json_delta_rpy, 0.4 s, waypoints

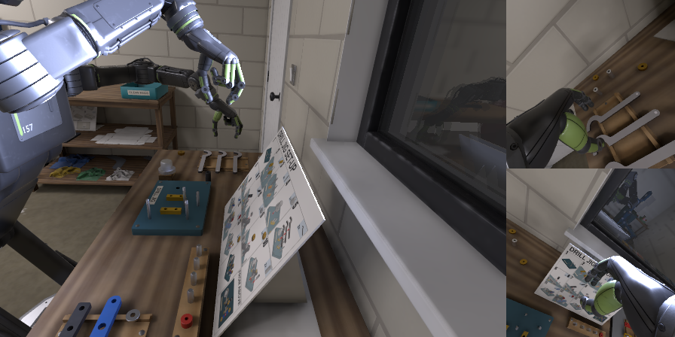R 580 -84 354, 0 0 -100, 100 0 0, 29, tips 15 25 124, 24 69 125, 6 69 125, -10 40 66, -21 39 60. L 557 342 125, 0 0 -100, -100 -1 0, 65, tips 15 -7 124, 24 -86 126, 6 -87 126, -10 -40 66, -21 -39 60. Base. Camera 654 -710 478, 2 90 -43, 100 1 6

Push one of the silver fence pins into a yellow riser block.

{"right": {"position": {"x": 1.1, "y": -1.4, "z": -0.7}, "grip": 0.31, "thumb": {"thumb_x": 0.2, "thumb_y": -0.3, "thumb_z": 0.2}, "index": {"index_x": 0.1, "index_y": 0.0, "index_z": -0.4}, "middle": {"middle_x": 0.0, "middle_y": -0.3, "middle_z": 0.1}, "ring": {"ring_x": -0.1, "ring_y": 0.3, "ring_z": 0.1}, "little": {"little_x": 0.4, "little_y": 0.0, "little_z": -0.7}}, "left": {"position": {"x": 1.0, "y": -1.2, "z": -0.1}, "grip": 0.68, "thumb": {"thumb_x": -0.1, "thumb_y": -0.1, "thumb_z": 0.0}, "index": {"index_x": 0.0, "index_y": -0.8, "index_z": 0.2}, "middle": {"middle_x": 0.0, "middle_y": -0.2, "middle_z": 0.0}, "ring": {"ring_x": -0.1, "ring_y": 0.1, "ring_z": -0.4}, "little": {"little_x": 0.3, "little_y": 0.0, "little_z": 0.1}}, "base": {"forward": -26.8, "left": -32.7, "turn_left": 3.5}}
